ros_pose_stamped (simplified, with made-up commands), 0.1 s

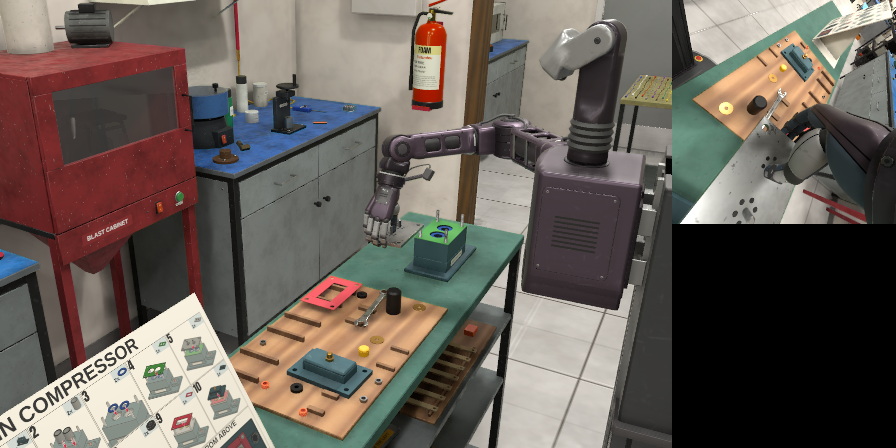R 469 -238 151, 2 -27 -96, 8 96 -27, 46, tips 12 11 105, 17 69 105, 3 69 105, -10 69 102, -23 65 92. Base. Camera -14 1079 775, 39 -83 -39, -91 -42 0
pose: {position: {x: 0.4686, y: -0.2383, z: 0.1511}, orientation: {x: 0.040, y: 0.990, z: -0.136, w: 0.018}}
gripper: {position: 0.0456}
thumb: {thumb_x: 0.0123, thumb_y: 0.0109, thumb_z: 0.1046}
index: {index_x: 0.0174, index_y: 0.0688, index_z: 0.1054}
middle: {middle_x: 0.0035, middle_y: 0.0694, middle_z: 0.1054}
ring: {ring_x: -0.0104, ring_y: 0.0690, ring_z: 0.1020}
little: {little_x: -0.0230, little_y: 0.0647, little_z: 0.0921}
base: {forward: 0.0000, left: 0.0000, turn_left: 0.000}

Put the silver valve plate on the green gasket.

pose: {position: {x: 0.4607, y: -0.2580, z: 0.1554}, orientation: {x: 0.040, y: 0.989, z: -0.142, w: 0.017}}
gripper: {position: 0.0306}
thumb: {thumb_x: 0.0132, thumb_y: 0.0430, thumb_z: 0.0956}
index: {index_x: 0.0174, index_y: 0.0489, index_z: 0.1024}
middle: {middle_x: 0.0040, middle_y: 0.0584, middle_z: 0.1035}
ring: {ring_x: -0.0106, ring_y: 0.0639, ring_z: 0.1012}
little: {little_x: -0.0229, little_y: 0.0646, little_z: 0.0921}
base: {forward: 0.0000, left: -0.0001, turn_left: 0.000}
